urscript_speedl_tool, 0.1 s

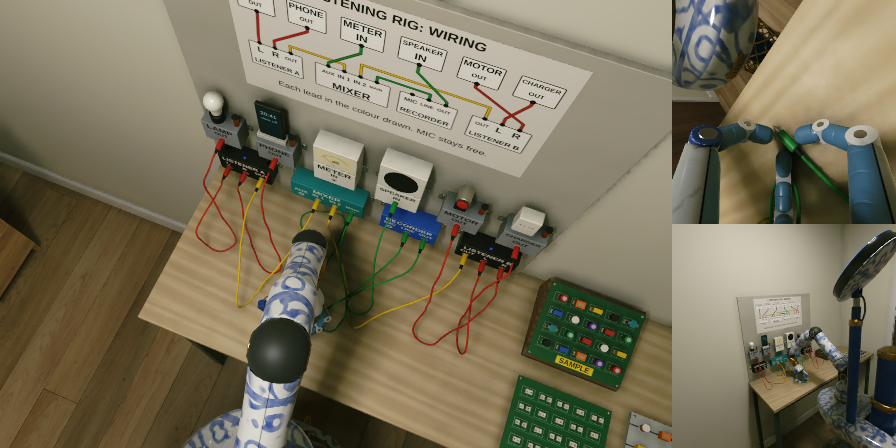R -65 1268 242, -10 83 -55, 14 56 82, 26, tips 0 -21 133, 18 11 133, -18 10 133. Base. Camera 1282, 1 93 38, 100 -1 0

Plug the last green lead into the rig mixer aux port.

speedl(in_tool([-0.005, 0.003, 0.025, 0.00, 0.03, 0.04]), a=5)
rq_move(220)
set_thumb([0.000, 0.040, 0.000])
set_index([-0.020, -0.015, 0.000])
set_middle([0.025, -0.010, 0.000])
set_base([0.000, 0.000, 0.00])
